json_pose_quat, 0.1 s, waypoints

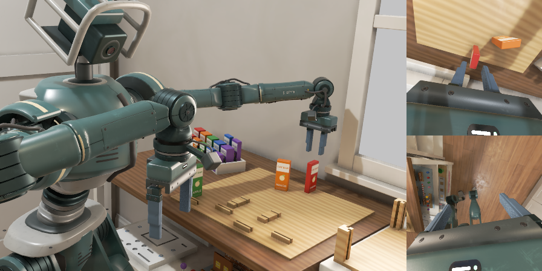R 364 -202 243, 0 0 -100, 0 -100 0, 110. L 489 613 160, 0 0 -100, -94 34 0, 35. Base. Camera 716 -920 647, -36 88 -29, 92 39 4
{"right": {"position": [0.364, -0.202, 0.243], "rotation": [0.000, -1.000, 0.000, 0.000], "gripper": 0.110}, "left": {"position": [0.489, 0.613, 0.160], "rotation": [0.001, 0.575, -0.818, -0.001], "gripper": 0.035}, "base": [0.000, 0.000, 0.000]}

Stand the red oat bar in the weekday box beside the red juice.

{"left": {"position": [0.488, 0.613, 0.140], "rotation": [0.000, 0.577, -0.817, 0.000]}}
